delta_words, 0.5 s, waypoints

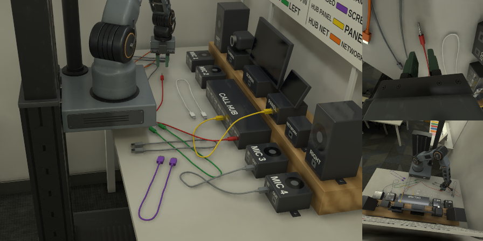R -42 809 1795, 0 100 0, 100 0 4, 24. Base. Camera 889, 2 51 86, 100 -4 0

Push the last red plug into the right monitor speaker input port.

R right 1 down 65 near 11 ccw 2
